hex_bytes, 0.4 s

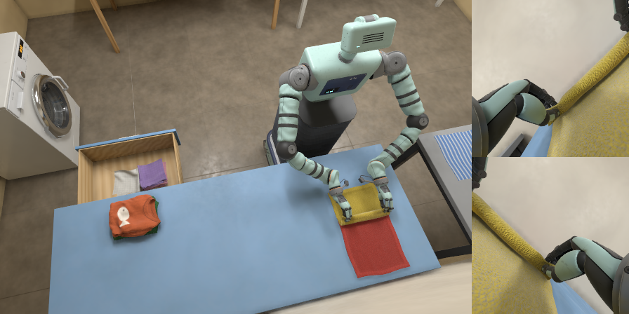R 522 1317 306, 19 69 -69, 15 -72 -68, 1, tips 14 37 102, 17 51 106, 4 51 104. L 711 1317 348, 12 70 -71, -15 71 68, 2, tips 14 -35 103, 18 -49 106, 4 -50 105. Base. Camera 2147, 0 90 43, 100 0 0

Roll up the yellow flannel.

7FE7647F97EC7FE801FFF800800800800800800800800800802896801810802802FFF800800800800800800800800800800800800
